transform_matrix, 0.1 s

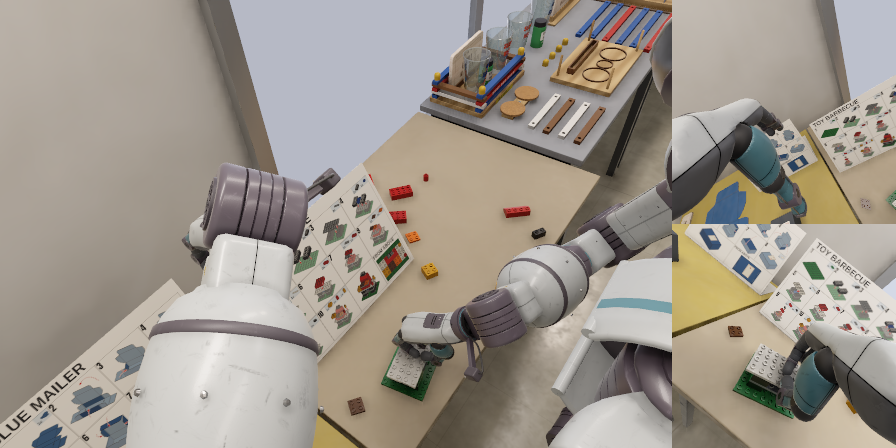R 387 95 59, 7 2 -100, 98 19 7, 0, tips 24 47 131, 28 67 132, 9 54 90. L 519 328 506, 0 0 -100, -100 0 0, 119, tips 22 14 152, 30 -130 154, 6 -130 154. Base. Camera 110 518 1052, 50 -46 -74, -76 -64 -12
right matrix: -0.189 0.979 0.072 0.387 0.982 0.189 0.018 0.095 0.004 0.074 -0.997 0.059; gripper: 0.000; thumb: 0.024 0.047 0.131; index: 0.028 0.067 0.132; middle: 0.009 0.054 0.090
left matrix: -0.001 -1.000 0.005 0.519 -1.000 0.002 0.003 0.328 -0.003 -0.005 -1.000 0.506; gripper: 0.119; thumb: 0.022 0.014 0.152; index: 0.030 -0.130 0.154; middle: 0.006 -0.130 0.154
base: 0.000 0.000 0.000

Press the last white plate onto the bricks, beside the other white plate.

right matrix: -0.191 0.979 0.066 0.388 0.982 0.190 0.010 0.094 -0.003 0.067 -0.998 0.041; thumb: 0.025 0.050 0.131; index: 0.028 0.066 0.133; middle: 0.009 0.054 0.086
left matrix: -0.002 -1.000 0.004 0.520 -1.000 0.002 0.003 0.328 -0.003 -0.004 -1.000 0.506
